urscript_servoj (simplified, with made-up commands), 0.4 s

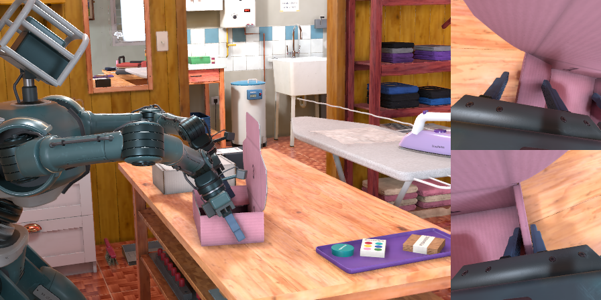R joints 101 27 -115 100 -114 69 -106, 543 -125 24, 46 -13 -88, 7 -98 18, 21. L joints 84 34 -84 104 60 -85 73, 536 112 77, 47 1 -88, 5 -100 1, 69. Torso joints 270. Base. Camera 411 -1720 577, 6 98 -20, 100 -7 -3
right: servoj([1.7695, 0.4696, -2.0141, 1.7422, -1.9855, 1.2043, -1.8502])
right: rq_move(207)
left: servoj([1.4731, 0.5868, -1.4678, 1.8132, 1.0390, -1.4776, 1.2764])
left: rq_move(95)
set_torso([0.270])
set_base([0.000, 0.000, 0.0000])

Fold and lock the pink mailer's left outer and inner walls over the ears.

right: servoj([1.7495, 0.4518, -2.0377, 1.7356, -2.0264, 1.2018, -1.8235])
right: rq_move(212)
left: servoj([1.4507, 0.5910, -1.4830, 1.8032, 1.0192, -1.4601, 1.2624])
set_torso([0.269])
set_base([0.000, 0.000, 0.0001])
